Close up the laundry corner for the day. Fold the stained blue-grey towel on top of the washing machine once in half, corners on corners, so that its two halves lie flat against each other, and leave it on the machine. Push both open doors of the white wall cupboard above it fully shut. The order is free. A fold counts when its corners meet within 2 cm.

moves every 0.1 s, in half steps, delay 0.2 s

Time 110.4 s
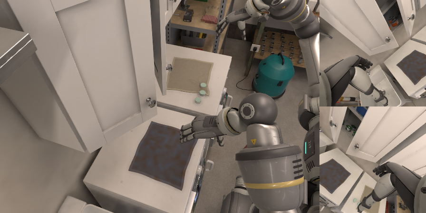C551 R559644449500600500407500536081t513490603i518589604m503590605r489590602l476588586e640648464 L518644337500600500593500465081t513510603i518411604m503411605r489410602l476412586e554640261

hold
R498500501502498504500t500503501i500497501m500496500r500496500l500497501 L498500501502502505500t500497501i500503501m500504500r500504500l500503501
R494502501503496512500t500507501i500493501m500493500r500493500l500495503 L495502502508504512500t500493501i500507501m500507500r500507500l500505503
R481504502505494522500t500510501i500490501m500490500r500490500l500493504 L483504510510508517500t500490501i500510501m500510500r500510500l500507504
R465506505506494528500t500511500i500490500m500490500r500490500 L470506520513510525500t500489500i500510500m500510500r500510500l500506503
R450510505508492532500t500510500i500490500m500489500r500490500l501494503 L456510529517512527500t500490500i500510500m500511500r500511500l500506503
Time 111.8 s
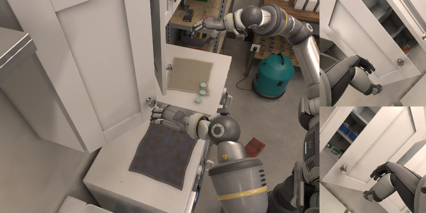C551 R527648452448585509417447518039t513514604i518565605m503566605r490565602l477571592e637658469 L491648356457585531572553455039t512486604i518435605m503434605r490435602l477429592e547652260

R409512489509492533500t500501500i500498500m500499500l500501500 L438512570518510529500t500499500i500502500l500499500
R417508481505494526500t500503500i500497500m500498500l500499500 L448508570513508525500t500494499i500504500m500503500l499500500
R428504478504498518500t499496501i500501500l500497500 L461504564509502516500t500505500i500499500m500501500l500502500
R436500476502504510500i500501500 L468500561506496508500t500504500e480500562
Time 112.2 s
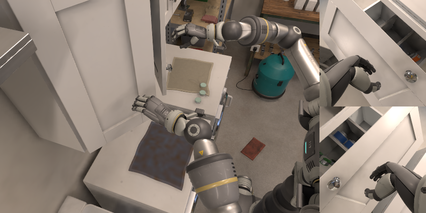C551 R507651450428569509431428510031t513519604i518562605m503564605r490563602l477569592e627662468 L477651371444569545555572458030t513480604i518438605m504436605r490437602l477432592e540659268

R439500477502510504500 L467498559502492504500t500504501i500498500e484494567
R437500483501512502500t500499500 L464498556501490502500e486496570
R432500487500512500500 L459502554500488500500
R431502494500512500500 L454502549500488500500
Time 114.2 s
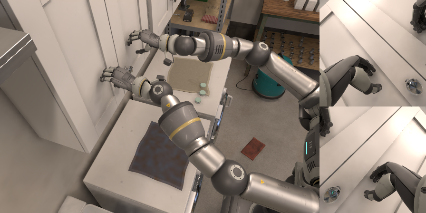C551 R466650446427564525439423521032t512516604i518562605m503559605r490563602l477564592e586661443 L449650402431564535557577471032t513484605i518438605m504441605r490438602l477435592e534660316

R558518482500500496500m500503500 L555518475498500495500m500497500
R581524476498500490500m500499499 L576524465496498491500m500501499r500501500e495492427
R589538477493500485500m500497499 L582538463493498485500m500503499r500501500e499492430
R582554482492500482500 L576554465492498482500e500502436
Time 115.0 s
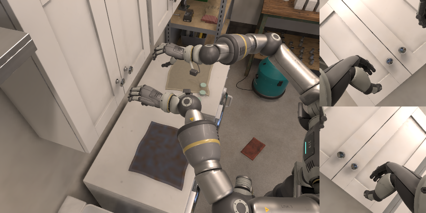C551 R492666440438576521429435525034t512516604i518562605m503563605r490563602l477564592e605663459 L473666390442576529568565467034t513484605i518438605m503437605r490437602l477435592e532660294

R516520497 L550582470491498480500
R502508499498500496500 L547584472492498482500e499520470
L547586472492498482500e500518476
L545586473492498482500
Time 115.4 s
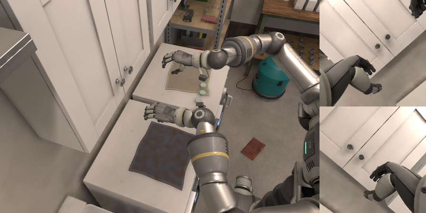C551 R499673438444580520424440527034t512516604i518562605m503563605r490563602l477564592e610665463 L485683383453585523577553465034t513484605i518438605m503437605r490437602l477435592e532664286

L541590475491498480500
L538592476491498480500
R500500500 L536592477492498482500e498526490
L536592477493498484500
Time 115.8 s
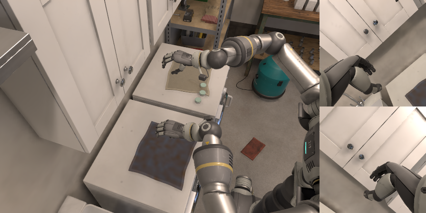C551 R499673438444581519424441527034t512516604i518562605m503563605r490563602l477564592e610665463 L495702377465592517584539463034t513484605i518438605m503437605r490437602l477435592e532670281

L533594481493498484500
L529598482492498482500
L525598482493498484500e497536499
L523598483493498484500e498536501
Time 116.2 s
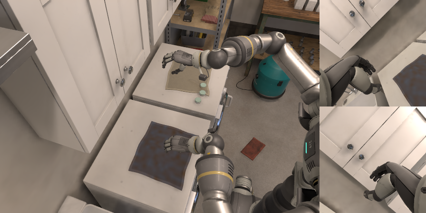C551 R500673438444581519424441527034t512516604i518562605m503563605r490563602l477564592e610664463 L503723372476597511589526463034t513484605i518438605m503437605r490437602l477435592e531677279

L522600486493498484500e497538503
L518600487493498484500
L514602492493498485500
L510600493493498485500
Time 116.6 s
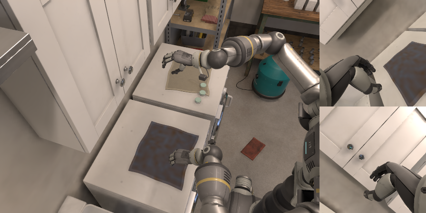C551 R500673438444581519424441527034t512516604i518562605m503563605r490563602l477564592e610665463 L509747368490599505592511463034t513484605i518438605m503437605r490437602l477435592e531688279

L506588495494500487500e500538515
L503570497496500491500e500528515
L502546499
L500520500499500498500
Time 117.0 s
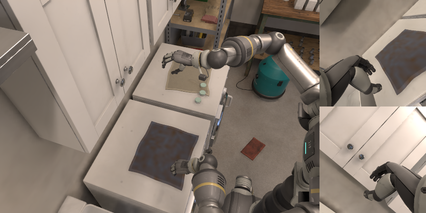C551 R499673438444581519424441527034t512516604i518562605m503563605r490563602l477564592e610665463 L511765367498600501593502463034t513484605i518438605m503437605r490437602l477435592e531695282

hold
L500498500
hold
R499502498
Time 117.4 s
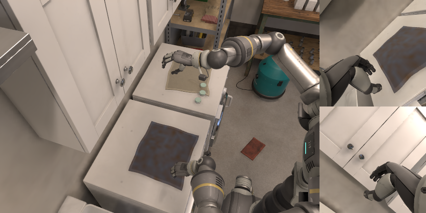C551 R499673438444581519424441527034t512516604i518562605m503563605r490563602l477564592e610665463 L511769367500600500593500463034t513484605i518438605m503437605r490437602l477435592e531698283

R499506494494500501500
R497514484485496500500
R497522475475492498500
R497530464466490498500e499510503
R498534452454490497500e499510503
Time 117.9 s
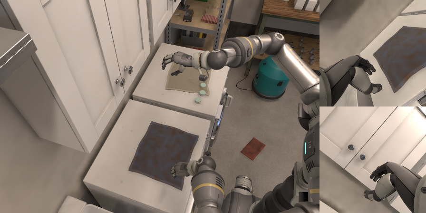C551 R499675436444582514424442529034t512516604i518562605m503563605r490563602l477564592e610666463 L511769367500600500593500463034t513484605i518438605m503437605r490437602l477435592e531698283

R500538443445488494500e497520503
R502536433435488492500e495524502
R506534427423488491500e498530505
R510526421414490489500e498532505
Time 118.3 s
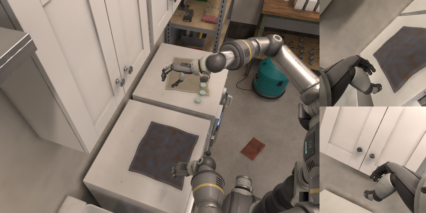C551 R499682426446583483420456540034t512516604i518562605m503563605r490563602l477564592e609669463 L511769367500600500593500463034t513484605i518438605m503437605r490437602l477435592e531698283

R514518421406492486500e498538505
R516506425397494481500e501544506
R517496435388496476500e500544504
R515484447382498473500e502542504
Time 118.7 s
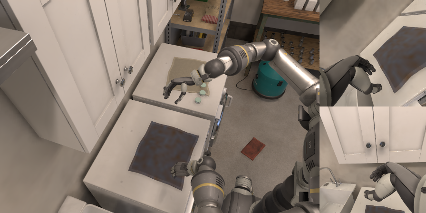C551 R501687407456559433414493550034t512516604i518562605m503563605r490563602l477564592e609676464 L511769367500600500593500463034t513484605i518438605m503437605r490437602l477435592e531698283

R514474463375502467500e507546506
R510470484371504462500e509550505
R502472508366506458500e511552504
R494478531365508454500e509552500
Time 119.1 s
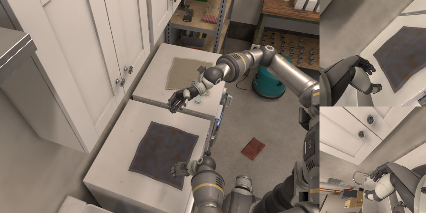C551 R505680394461483410420556524034t512516604i518562605m503563605r490563602l477564592e610688465 L511769367500600500593500463034t513484605i518438605m503437605r490437602l477435592e531698283

R490492551362508453500
R488508569359512452500
R484532584360514449500e518546501
R484554591361516451500e519554498
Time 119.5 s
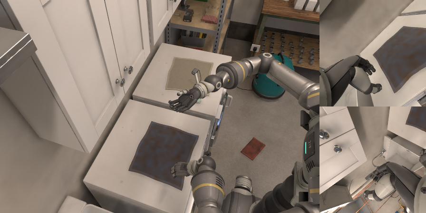C551 R503675402443432454441573466034t512516604i518562605m503563605r490563602l477564592e611697466 L511769367500600500593500463034t513484605i518438605m503437605r490437602l477435592e531698283

R490580593364520452500
R499598589367524455500
R508616580370528456500
R520628568377532457500e524536495
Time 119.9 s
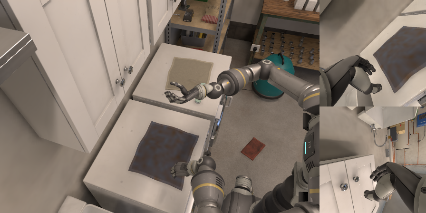C551 R500687424419451531452525416034t512516604i518562605m503563605r490563602l477564592e616706465 L511769367500600500593500463034t513484605i518438605m503437605r490437602l477435592e531698283

R531636554384536458500e525530497
R542636540392538461500e527532496
R549632526402540463500e524532495
R557624514411542464500e524526495
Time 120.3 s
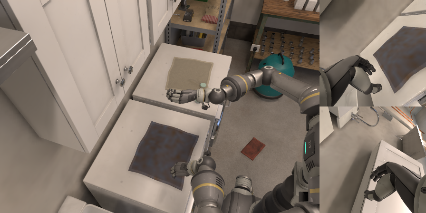C551 R504716440427526563432468434034t512516604i518562605m503563605r490563602l477564592e621715465 L511769367500600500593500463034t513484605i518438605m503437605r490437602l477435592e531698283

R563614504422542463500
R565600497431542465500
R564588491441540467500
R560574486449536470500
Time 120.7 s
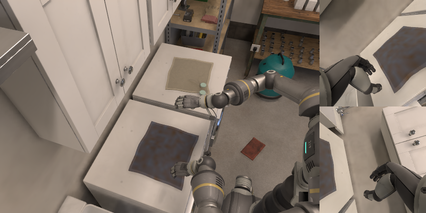C551 R517745443459580543409462485034t512516604i518562605m503563605r490563602l477564592e627721464 L511769367500600500593500463034t513484605i518438605m503437605r490437602l477435592e531698283

R554560484458530475500
R548548485468526477500
R538536487476522480500
R528526489483516486500
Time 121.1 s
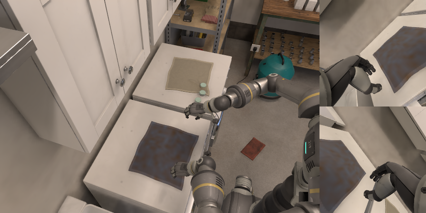C551 R531762439487598514404484522034t512516604i518562605m503563605r490563602l477564592e631726462 L511769367500600500593500463034t513484605i518438605m503437605r490437602l477435592e531698283

R519516494487510491500
R510506498
hold
hold
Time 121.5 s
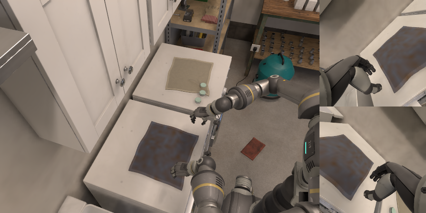C551 R538769437499600501407499536034t512516604i518562605m503563605r490563602l477564592e633727462 L511769367500600500593500463034t513484605i518438605m503437605r490437602l477435592e531698283

hold
R500504500 L500504500e502514499
R500514500e500524496 L500514500e508552488
R500530500e500550491 L500530500e511590482
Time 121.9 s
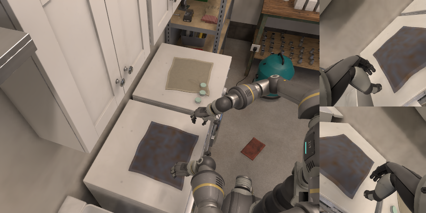C551 R539769437500600500407500536034t512516604i518562605m503563605r490563602l477564592e633727462 L511769367500600500593500463034t513484605i518438605m503437605r490437602l477435592e531698283

R499546498499500498500e501566488 L500546500499500498500e514612483
R500556500e501572488 L500556500e517616488
R500556500e502570490 L500558500e514606492
R500550500e499562494 L500550500e508590494
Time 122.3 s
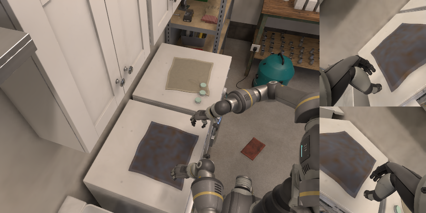C551 R539778436501600499407501536034t512516604i518562605m503563605r490563602l477564592e633740460 L511779367501600499593499463034t513484605i518438605m503437605r490437602l477435592e534721279

R500542500e497554497 L500540500e505580496
R500540500499500498500e497554499 L500540500e504580498
R500540500e496556500 L500542500499500498500e504582498
R500540500e497558499 L500542500e504584500
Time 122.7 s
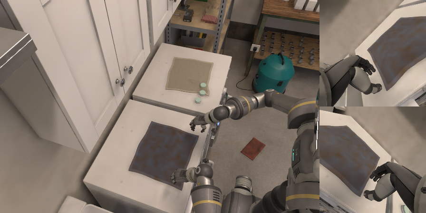C551 R539788437501600500407501536034t512516604i518562605m503563605r490563602l477564592e634750459 L511787367501600499593499463034t513484605i518438605m503437605r490437602l477435592e535735278

R498538501501500502500e497560499 L500536500501500502500e507588501
R500528500e496558500 L500526500e508590503
R500512500501500502500e495546498 L498512501e511576506
R498498501e498524495 L498500501501500502500e514544507
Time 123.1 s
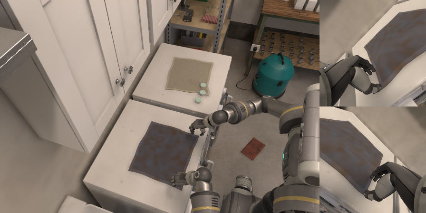C551 R539796437501600499407501536034t512516604i518562605m503563605r490563602l477564592e633763459 L511796367501600500593499463034t513484605i518438605m503437605r490437602l477435592e536754278

Le510516502
hold
hold
hold
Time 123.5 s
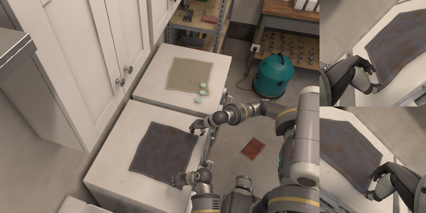C551 R539796437500600500407500536034t512516604i518562605m503563605r490563602l477564592e632769458 L511796367500600500593500463034t513484605i518438605m503437605r490437602l477435592e538764279

R502510499 L500510500
R502524499 L502528499
R500534500 L500546500500498500500
R501532502502500499500 L500550500
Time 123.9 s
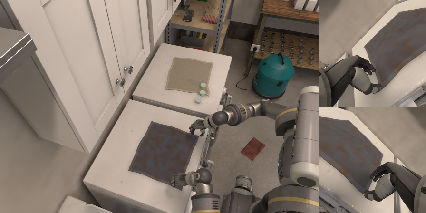C551 R539798437500600500407500536034t512516604i518562605m503563605r490563602l477564592e633770458 L511799367500600500593500464034t513484605i518438605m503437605r490437602l477435592e539765279

R503522501 L500534500
R502514499 L500514500
R500508500 L500504500
hold
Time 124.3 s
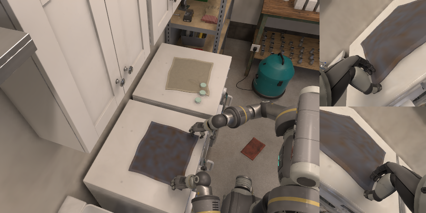C551 R539803437500600500407500536034t512516604i518562605m503563605r490563602l477564592e634771456 L511806367500600500593500464034t513484605i518438605m503437605r490437602l477435592e541768279

R500502500 L500502500
R500504500 L500504500
R500506500
L500504500
R500502500
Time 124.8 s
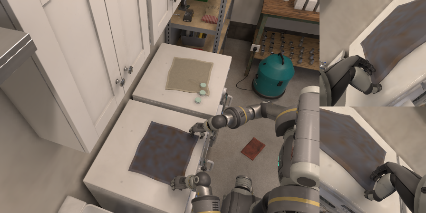C551 R539804437500600500407500536034t512516604i518562605m503563605r490563602l477564592e634771456 L511807367500600500593500464034t513484605i518438605m503437605r490437602l477435592e542768279

R500504500 L500504500m501500500
hold
hold
hold
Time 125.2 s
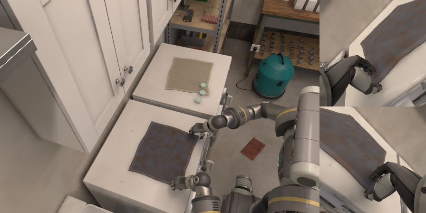C551 R539805437500600500407500536034t512516604i518562605m503563605r490563602l477564592e634771456 L511807367500600500593500464034t513484605i518438605m503437605r490437602l477435592e542768279

R500504500
R500508500 Li500499501
R500510500
R500508500
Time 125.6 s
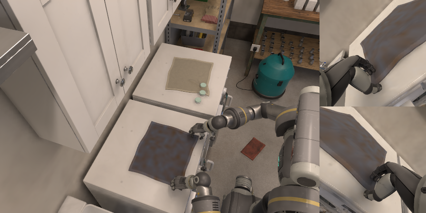C551 R539806437500600500407500536034t512516604i518562605m503563605r490563602l477564592e635772456 L511807367500600500593500464034t513484605i517438605m504437605r490437602l477435592e542768279

hold
Lm499500501
hold
R500504500 Li501499500
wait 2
Rt500502500i500498500m500498500r500497500l500497500 Lt500497500i500504500m500504500r500503500l500503500
Rt500504500i500496500m500496500r500495500l500495500 Lt500494500i500506500m500506500r500505500l500505500
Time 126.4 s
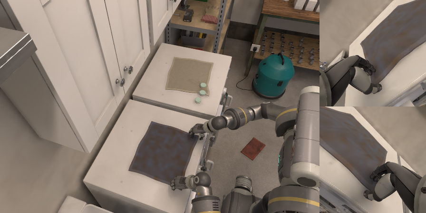C551 R539807437500600501407500536034t512516604i518562605m503563605r490563602l477564592e635772456 L511807367500600500593501464034t513484605i518438606m503438606r490437602l477435592e542768279

Rt500504500i500496500r500495500l500495500 Li500506500r500505500l500505500
Rt500504500i500496500m500496500r500495500l500495500 L502504499t500495500i500506500m500506500r500505500l500505500
Rt500504500i500496500m500496500r500495500l500495500 Lt500495500i500506500m500506500r500505500l500505500
Ri500496500m500496500r500495500l500495500 Lt500495500i500507500m500506500r500505500l500505500
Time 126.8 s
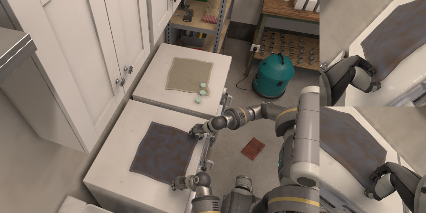C551 R539807437500600501407500536026t513520604i517559605m503559605r490557602l477559592e635772456 L511807367500600500593501464022t513478605i518444606m503444606r490443602l477441592e542768279

Rt500504500i500496500m500496500r500495500l500495500 Lt500495500i500507500m500506500r500505500l500505500
Rt500504500i500496500m500496500r500495500l500495500 Lt500495500i500507500m500506500r500505500l500505500
Rt500504500i500496500m500496500r500494500l500495500 Lt500494500i500507500m500506500r500505500l500505500
Rt500504500i500496500m500496501r500494500l500495500 Lt500493500i500508499m500506500r500505500l500505500
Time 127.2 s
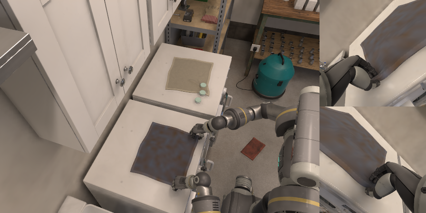C551 R539807437500600501407500536017t513525604i517554605m503554605r490551602l477552592e635772456 L511807367500600500593501464009t513473605i518451606m503451606r490449602l477447592e542768279

Rt500504500i500496500m500496501r500494500l500495500 Lt500492499i500510497m500506499r500505500l500505500
Rt500504500i500496500m500496500r500494500l500495500 Lt500496499i500505499m500507499r500505500l500505500
Rt500504500i500496500m500495500r500494500l501495500 Lm500507499r500505500l500505500
Rt500505500i500495500m500495500r500494499l501495500 Lt499489497i499504499m501502499r500506500l500506500
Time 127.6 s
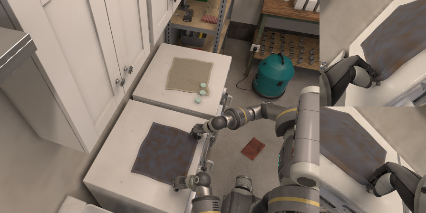C551 R539807437500600501407500536008t513529604i517550605m503550605r490545603l476547592e635772456 L511807367500600500593501464006t513474606i518455606m503456606r490455602l477453592e542768279

Rt500505500i500495500m500495500l500496500 Lt500477492i499510496m501503497r500505500l500505500
Rt500506500i500494500m500494500l500497500 Lt501466486i498516493m501506496
Rt500508500i500493499m500494500 Lt502463481i497519491m501508495
Rt500503499i500492498m500495499 Li497519491
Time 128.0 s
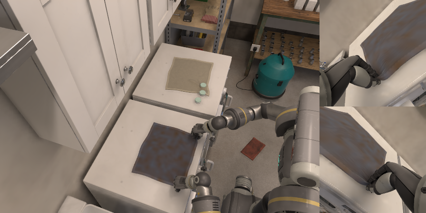C551 R539806437500600501407500536003t513531606i518546606m503546606r489538602l476541592e635772456 L511807367500600500593500464001t515470606i519456606m504458605r489462602l477460592e542768279

Rt500515495i499492497m500495497
Rt502530489i498485494m501490496
Rt504540481i498480490m501488494
Rt504539481i497479490
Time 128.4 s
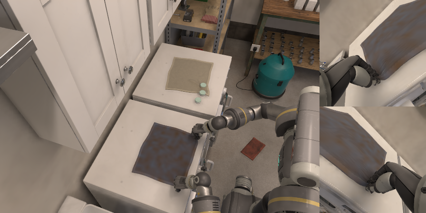C551 R539806437500600501407500536000t513531606i518544606m503543606r489538602l477540592e635772456 L511807367500600500593500464000t515470606i519456606m506458605r490462602l477460592e542768279

R498500501 L497498499
R495482502 L494480501
R489460505 L488458503
R482440508 L482440508
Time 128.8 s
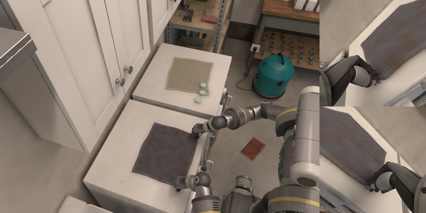C551 R539806437500600501407500536000t514534606i519544606m506543607r489538602l477540592e635772456 L511806367500600500593500464000t516469606i519456606m506458605r490462602l477460592e542768279

R482444508 L482444508
R489470505 L487468506
R496492502
hold
